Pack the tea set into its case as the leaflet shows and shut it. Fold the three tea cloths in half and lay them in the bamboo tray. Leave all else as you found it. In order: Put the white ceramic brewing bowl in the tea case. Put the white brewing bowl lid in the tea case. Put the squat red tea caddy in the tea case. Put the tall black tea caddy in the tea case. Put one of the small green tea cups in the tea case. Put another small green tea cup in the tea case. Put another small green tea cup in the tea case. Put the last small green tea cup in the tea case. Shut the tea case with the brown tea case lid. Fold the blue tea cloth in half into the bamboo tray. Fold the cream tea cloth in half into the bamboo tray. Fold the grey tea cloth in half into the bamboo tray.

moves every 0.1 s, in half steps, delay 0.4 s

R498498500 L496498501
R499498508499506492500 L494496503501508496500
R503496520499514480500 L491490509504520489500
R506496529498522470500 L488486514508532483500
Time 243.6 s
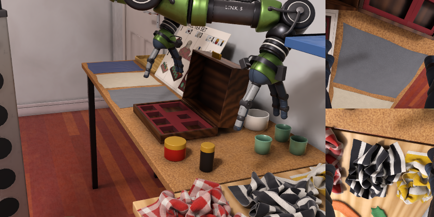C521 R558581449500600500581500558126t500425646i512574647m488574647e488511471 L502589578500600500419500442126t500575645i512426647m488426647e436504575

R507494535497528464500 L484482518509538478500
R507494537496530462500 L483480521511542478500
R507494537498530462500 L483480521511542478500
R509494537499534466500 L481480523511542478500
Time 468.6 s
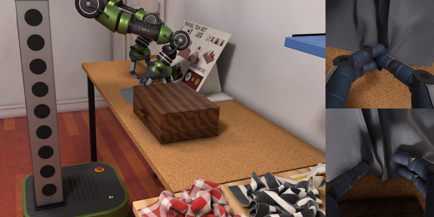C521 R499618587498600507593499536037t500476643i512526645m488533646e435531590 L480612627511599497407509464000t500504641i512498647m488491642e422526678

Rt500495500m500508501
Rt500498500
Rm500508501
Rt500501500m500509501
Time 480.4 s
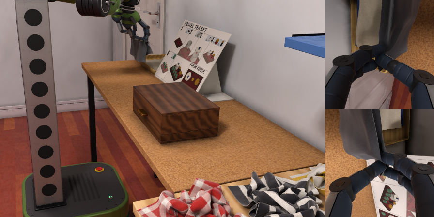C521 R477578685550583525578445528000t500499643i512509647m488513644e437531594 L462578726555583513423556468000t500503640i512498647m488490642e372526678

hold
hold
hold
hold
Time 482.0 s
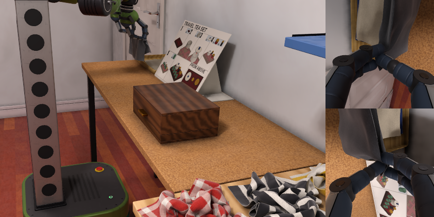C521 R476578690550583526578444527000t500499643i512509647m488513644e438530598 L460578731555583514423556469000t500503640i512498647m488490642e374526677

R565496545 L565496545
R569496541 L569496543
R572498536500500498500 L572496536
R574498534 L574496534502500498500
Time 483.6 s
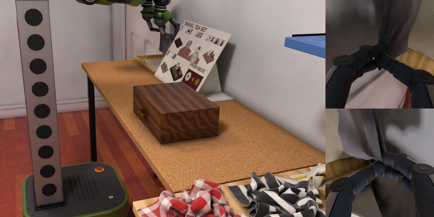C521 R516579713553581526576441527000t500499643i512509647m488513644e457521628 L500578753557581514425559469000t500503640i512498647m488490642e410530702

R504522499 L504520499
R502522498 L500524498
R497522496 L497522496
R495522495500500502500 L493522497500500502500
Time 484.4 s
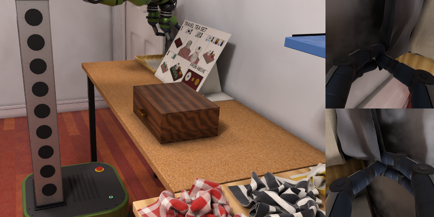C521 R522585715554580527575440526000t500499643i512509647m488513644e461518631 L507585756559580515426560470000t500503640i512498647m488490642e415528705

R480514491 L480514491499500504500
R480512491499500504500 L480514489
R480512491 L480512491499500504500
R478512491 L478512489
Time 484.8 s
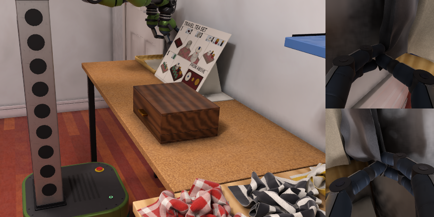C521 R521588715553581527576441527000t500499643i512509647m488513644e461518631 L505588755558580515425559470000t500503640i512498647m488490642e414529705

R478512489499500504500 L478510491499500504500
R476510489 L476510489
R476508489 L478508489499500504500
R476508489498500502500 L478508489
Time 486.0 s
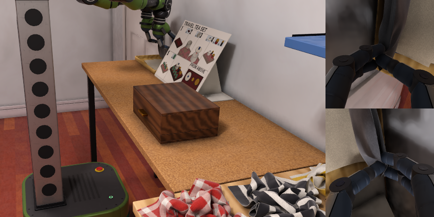C521 R512594711549584525579446528000t500499643i512509647m488513644e457520628 L497594752553584513422554468000t500503640i512498647m488490642e409530702

hold
hold
R493504497 L493504497500500502500
R489510494498500502500 L489510494
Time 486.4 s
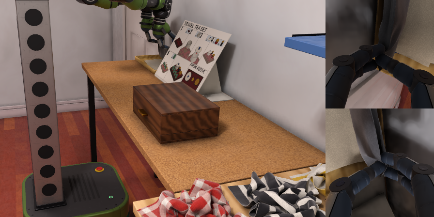C521 R512594711549584525579446528000t500499643i512509647m488513644e457520628 L497594752553584513422554468000t500503640i512498647m488490642e409530702

R483514492499498504500 L483516492499500504500
R480516491 L480518491499500504500
R478518491499500504500 L478520491499500504500
R480520491499500504500 L478520489499500504500
R480520491499500506500 L476520489499500504500
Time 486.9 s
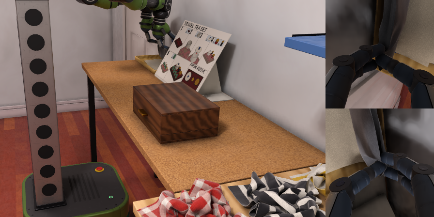C521 R512595711548584525579446528000t500499643i512509647m488513644e457520628 L496594752553584513422554468000t500503640i512498647m488490642e409530702

R480518491 L478520491499500506500
R480518491499500504500 L478520491499500506500
R480518491499500504500 L478520491499500506500
R480520491499500506500 L478520491
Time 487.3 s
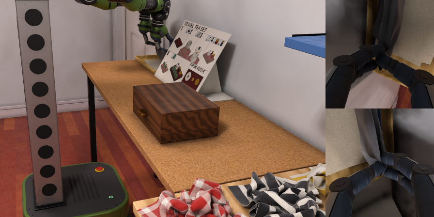C521 R509598710546585524581448529000t500499643i512509647m488513644e456521628 L493597750551585512421552468000t500503640i512498647m488490642e408530701

R478520491499500506500 L478520491499500504500
R478520491499500504500 L478520491499500504500
R480518491499500504500 L478520489499500506500
R480520491497500505500 L478520489
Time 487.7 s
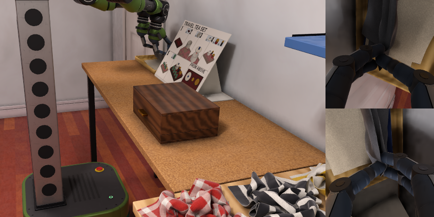C521 R506601709544587524582451529000t500499643i512509647m488513644e456521627 L490601749548587511419549468000t500503640i512498647m488490642e406530700

R480520491 L478520489499500504500
R480520491499500506500 L478520491497500505500
R480518491499500506500 L478520491497500505500
R482518490 L480520491499500504500
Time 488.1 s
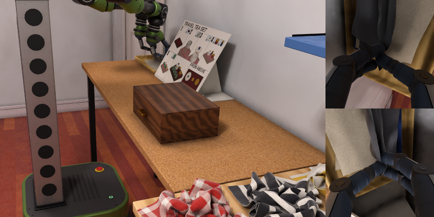C521 R503604708541588523583453530000t500499643i512509647m488513644e455521627 L486605748546588510418547467000t500503640i512498647m488490642e405530700

R485516492499500504500 L482516490499500504500
L489510494
hold
hold
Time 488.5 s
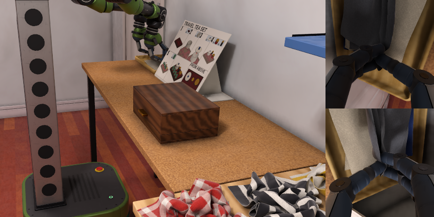C521 R500608707539590522585456530000t500499643i512509647m488513644e455521628 L483608747544589509417544466000t500503640i512498647m488490642e404530699

hold
hold
R502494500502500498500 L504492499
R508488501 L510484503502500498500
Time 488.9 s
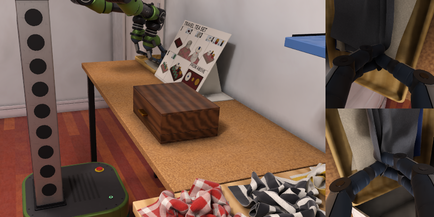C521 R498610706537590521585458531000t500499643i512509647m488513644e455521628 L481610746542590509416543466000t500503640i512498647m488490642e404530699

R513482504501500496500 L519476505503500495500
R517480506501500494500 L524470509503500493500
R519476507503500493500 L528466510503500493500
R519476507503500493500 L528464510503500493500
R519476507503500493500 L527464508503500493500
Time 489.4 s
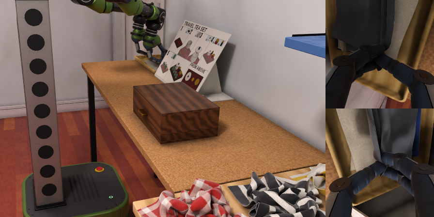C521 R498609706538590521585457530000t500499643i512509647m488513644e455521628 L482609746543590509416543466000t500503640i512498647m488490642e404530699

R519476505503500492500 L525462508503500493500
R519476507 L528462510501500494500
R519476507503500493500 L528462510501500494500
R519476507503500493500 L528462510501500494500
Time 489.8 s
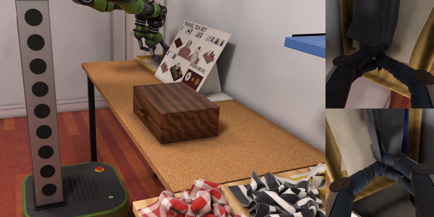C521 R502606708541589523584454530000t500499643i512509647m488513644e455521628 L486604748546588510418546467000t500503640i512498647m488490642e405530700

R517476508503500493500 L525462508503500493500
R517478508 L524462509503500493500
R515478508501500494500 L523462507
R515480506501500494500 L523458507501500494500
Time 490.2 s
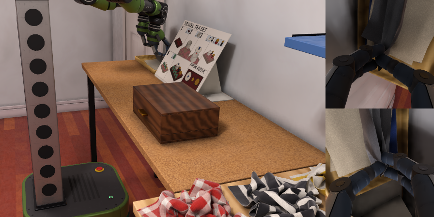C521 R505602709544587524582451529000t500499643i512509647m488513644e456521628 L491599750549587511419549467000t500503640i512498647m488490642e407530701

R513480506 L523458505501500496500
R513482506501500496500 L521458503501500496500
R511484506 L520456501501500496500
R511484504503500495500 L518456499501500496500
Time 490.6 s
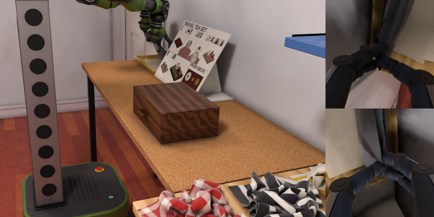C521 R508599711546585525580448529000t500499643i512509647m488513644e456520628 L495593752551585512421552468000t500503640i512498647m488490642e409530702

R509486505 L516458498501500496500
R507488503 L514464498
R504492501 L510472497502500498500
R502496500 L506488497
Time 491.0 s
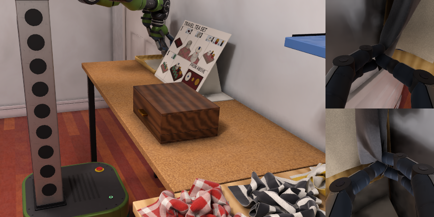C521 R510596712548584525579446528000t500499643i512509647m488513644e457520629 L499586753553584513422554468000t500503640i512498647m488490642e411529703

R500504498 L504504499
R497508494 L500518500500500502500
R495512493 L500524498
R493510493498500502500 L498520498
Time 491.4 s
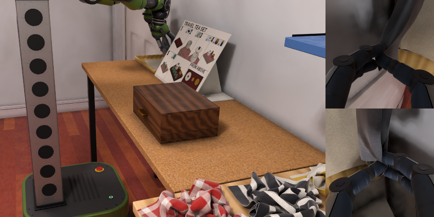C521 R511595713549583526578445528000t500499643i512509647m488513644e457520629 L501581753555583513423556469000t500503640i512498647m488490642e412529703

hold
hold
hold
hold
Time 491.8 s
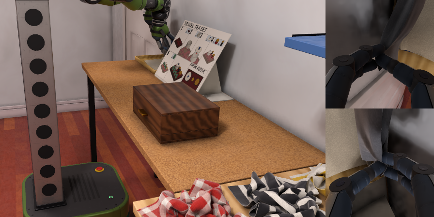C521 R511596713549583526578445528000t500499643i512509647m488513644e457520629 L501584753554583513423555469000t500503640i512498647m488490642e412529704

hold
R497502494 L497508496498500502500
R495508491500500502500 L495518495
R492512489 L491526493499500504500
R490514489499500504500 L489528494
R491514491499500504500 L485528492499500504500
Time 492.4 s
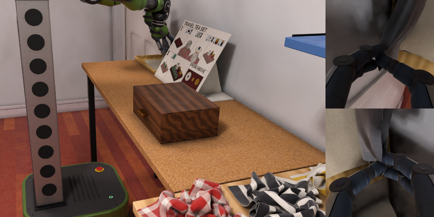C521 R511597712549584525579446528000t500499643i512509647m488513644e457520630 L501585753554583513423555469000t500503640i512498647m488490642e412529704

R491514493499500504500 L483528492499500504500
R491514493499500504500 L481526493499500506500
R491514493499500504500 L481526493499500506500
R491512493499500506500 L481526493
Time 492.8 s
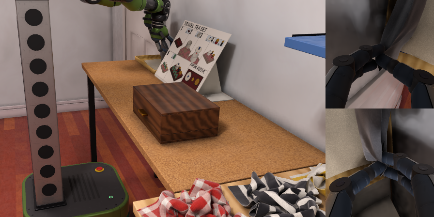C521 R510598712548584525579446528000t500499643i512509647m488513644e457520629 L501588752553584513422554468000t500503640i512498647m488490642e412529704

R491512493 L481524493499500504500
R491512493499500506500 L479524493499500504500
R491512491499500504500 L479524493499500504500
R491510493499500504500 L476524491499500506500
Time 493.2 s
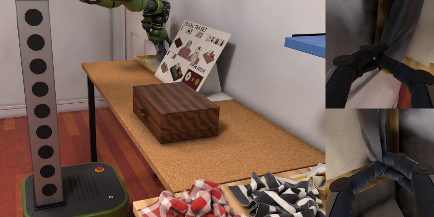C521 R508601711545586524581449529000t500499643i512509647m488513644e457520629 L498593751550586512420551468000t500503640i512498647m488490642e412529703

R489512494499500504500 L476524491499500506500
R489512494497500505500 L476522491
R489512494497500507500 L478522491499500504500
R491512493 L478522489497500505500
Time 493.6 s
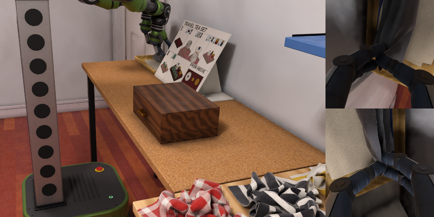C521 R507603710543587524582452529000t500499643i512509647m488513644e458519630 L495597751548587511419549467000t500503640i512498647m488490642e411529703

R491512491499500506500 L478522489497500507500
R491512493499500506500 L476522489497500507500
R489510494499500506500 L476522489499500506500
R489512494497500507500 L476524489499500506500
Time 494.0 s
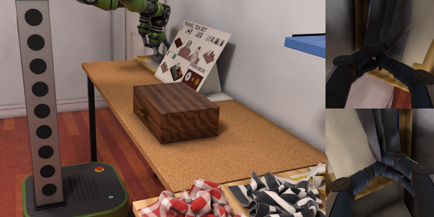C521 R506606709541589522584454530000t500499643i512509647m488513644e458519631 L491601750545589510418546467000t500503640i512498647m488490642e409530702

R489512494497500507500 L476524489499500506500
R489512496497500507500 L478522489497500507500
R489512494499500506500 L478522491497500507500
R489512494499500506500 L480520491497500508500
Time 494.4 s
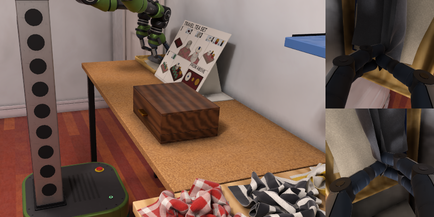C521 R504608708538590521585457531000t500499643i512509647m488513644e459518631 L488605748542590509416543466000t500503640i512498647m488490642e408530702

R491512493497500507500 L482518490
R493508495499500506500 L487512494499500506500
hold
hold
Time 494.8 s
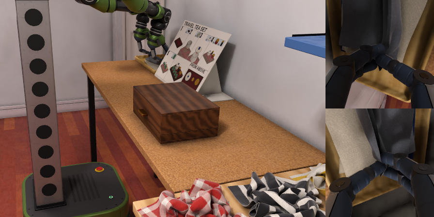C521 R502610708534592520587461531000t500499643i512509647m488513644e460517633 L484609747539592507415539466000t500503640i512498647m488490642e408530701

hold
hold
R500488498501500496500 L502488500501500496500
R502478500503500492500 L506476499503500492500
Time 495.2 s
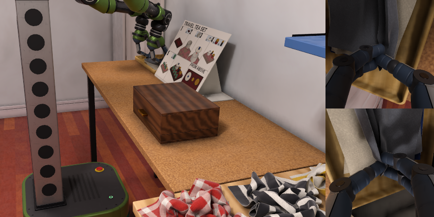C521 R501612707532593519588464532000t500499643i512509647m488513644e461516634 L482612746536593506413536465000t500503640i512498647m488490642e408530701

R502462500504500487500 L508462501504500487500
R502450500506500483500 L510450503506500485500
R504436497508500483500 L513436504508500483500
R504428497508500483500 L515428504507500481500
R504422497506500483500 L514422502506500483500
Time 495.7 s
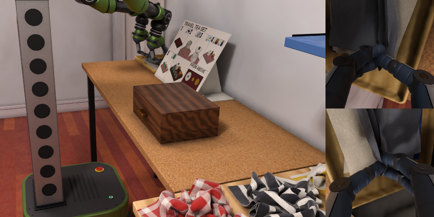C521 R501611707533592520587463531000t500499643i512509647m488513644e460517633 L482611746537593507414537466000t500503640i512498647m488490642e408530701

R504418497506500485500 L514420500506500485500
R501418494504502487500 L510418497506500487500
R499420490504502489500 L503418493504500489500
R487422482503502492500 L494420485503500492500
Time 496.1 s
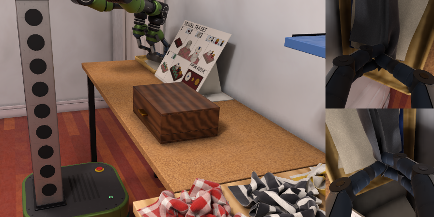C521 R502602708540589523584454530000t500499643i512509647m488513644e455521627 L484602747545589510417546467000t500503640i512498647m488490642e404530698

R476430473503500493500 L480426477501500494500
R459444468501500494500 L463442469501500496500
R444462464 L448458465
R432478465 L436476465
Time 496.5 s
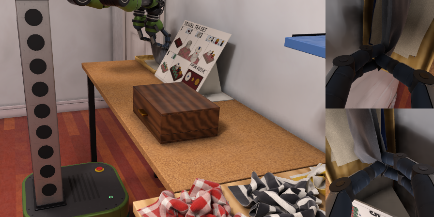C521 R503589707547585525580447528000t500499643i512509647m488513644e452524622 L486589747552585513421553468000t500503640i512498647m488490642e400531696

R426490466 L428488466
R424496467 L424496467
R424502467 L424502467
R428508462500500502500 L428508464
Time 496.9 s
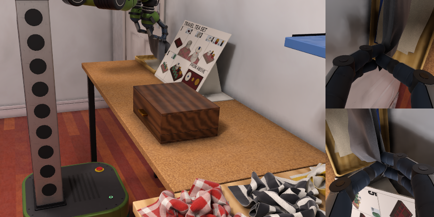C521 R498579703550583526578444528000t500499643i512509647m488513644e447527615 L482579743554583513423555469000t500503640i512498647m488490642e395531692

R435516459 L433516459500500502500
R447528453499500504500 L447528453499500504500
R461540453499500506500 L461540451
R474548461497500507500 L474548461499500506500
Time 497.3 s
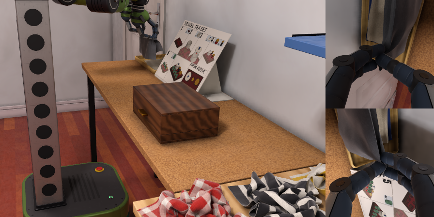C521 R488578699550583526578444528000t500499643i512509647m488513644e442529608 L472578739554583513423556469000t500503640i512498647m488490642e385530685

R484552476497500508500 L482552476497500507500
R492548487 L490548487497500507500
R495540495499500506500 L495540495497500507500
R497526496 L498526498
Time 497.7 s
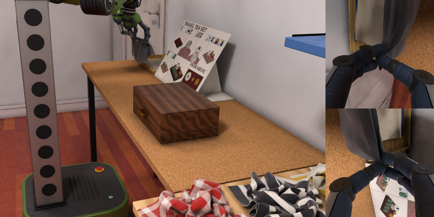C521 R478581692549583525579445528000t500499643i512509647m488513644e439530600 L462581732553584513422554469000t500503640i512498647m488490642e376527679

hold
hold
hold
hold
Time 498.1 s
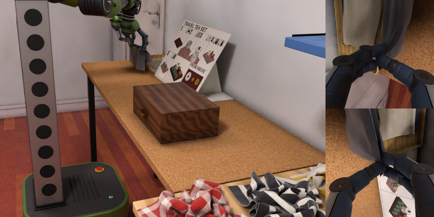C521 R475590688545586524581449529000t500499643i512509647m488513644e438530598 L460590728550586512420551468000t500503640i512498647m488490642e375527679

hold
hold
hold
hold
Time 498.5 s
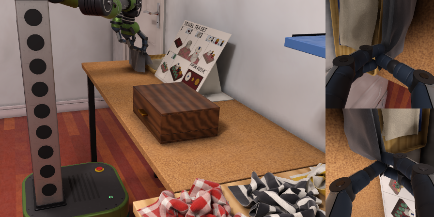C521 R475592688545586524582450529000t500499643i512509647m488513644e438530598 L460591728549586511420550468000t500503640i512498647m488490642e376527679

hold
R493508497498500502500 L495506497500500502500
R489516496 L491514495
R483522494499500504500 L487520494499500504500
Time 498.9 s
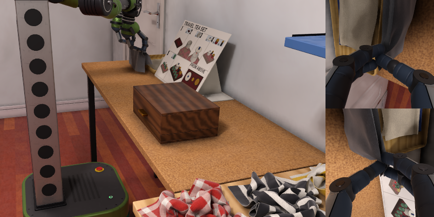C521 R475592688545586524582450529000t500499643i512509647m488513644e438530598 L460591728549586511420550468000t500503640i512498647m488490642e376527679

R478520491 L480520491
R474518490499500504500 L476518489499500504500
R472514488 L474516490
R472514488499500504500 L472514490499500504500
R472514486 L472516488
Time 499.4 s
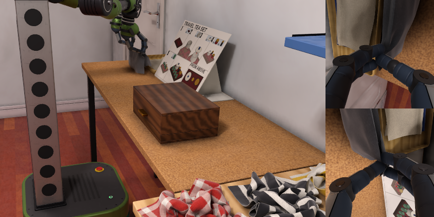C521 R474594688544587523582451529000t500499643i512509647m488513644e438530598 L459593728548587511419549468000t500503640i512498647m488490642e375527679

R474514488499498504500 L472518488499500504500
R476516489499498504500 L474520490499500504500
R483518492499500506500 L478522491499500506500
R487522496499500506500 L481524493497500507500
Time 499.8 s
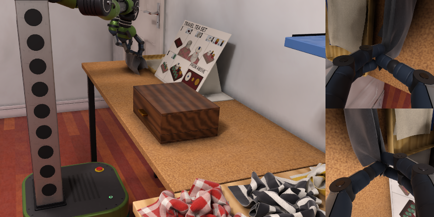C521 R471596686542588523583453529000t500499643i512509647m488513644e438531596 L456596727547588511418547467000t500503640i512498647m488490642e374526677

R492526497497500508500 L483526492497500508500
R493528497497500508500 L483526492497500508500
R493528497497500510500 L483526492497500510500
R491526495497500510500 L483526492497500510500
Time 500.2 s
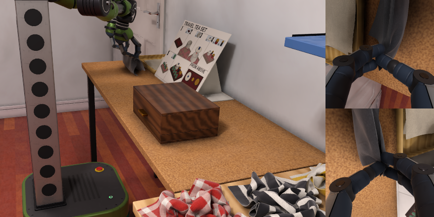C521 R466599684540589522584455530000t500499643i512509647m488513644e437531595 L451599725544589510417545467000t500503640i512498647m488490642e372526676

R491524495496500511500 L481526493497500510500
R489524494496500511500 L480524491496500511500
R487524494496500511500 L478524491496500511500
R487524494496498511500 L478522491496502511500
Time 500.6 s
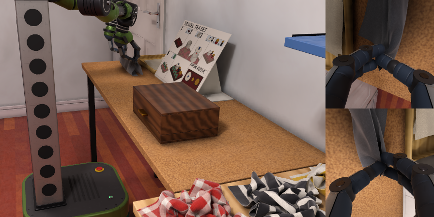C521 R465604684535591521586460531000t500499643i512509647m488513644e438531596 L448604724540591508415540466000t500503640i512498647m488490642e373526676

R485524494497498508500 L478524491497502508500
R485524494497500508500 L478524491497500508500
R483526492497500508500 L478524491497500508500
R480524491497500510500 L478522491497500510500
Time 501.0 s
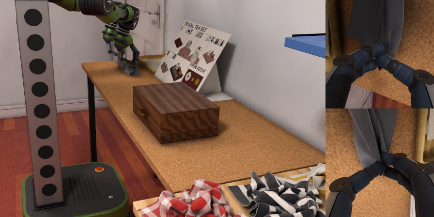C521 R464607684531593519588465532000t500499643i512509647m488513644e438530598 L446607723535593506413535465000t500503640i512498647m488490642e374526677

R480524491497500510500 L480520491497500510500
R483520492497500508500 L483518492497500508500
R489514496
L493506497
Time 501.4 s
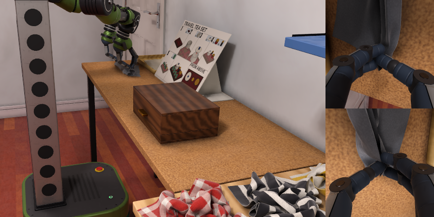C521 R461612683525595517590470533000t500499643i512509647m488513644e439530600 L442612721530595504411530465000t500503640i512498647m488490642e374526677

hold
R498500498
hold
hold
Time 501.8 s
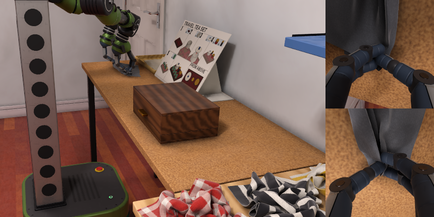C521 R458615682521597515591475533000t500499643i512509647m488513644e439530601 L439615720526597503410525465000t500503640i512498647m488490642e375527678

Rt500518488i500479489m500489495
R497498496t500499497i500495496m500500499
R495498497t500482501i500515499m500513502
R493498497498500502500t500469503i500522500m500518503
R493496497t500469503i500523500m500516502
R492496497499500504500t500483501i500512500
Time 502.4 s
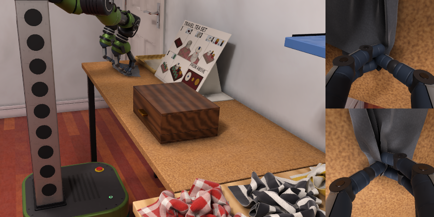C521 R458616682520597515591476534000t500499643i512509647m488513644e439530601 L439615720525597502410524465000t500503640i512498647m488490642e375527678

R489494496t500495500
R487494494m500501500
R485492492498500502500
R483492492499500504500
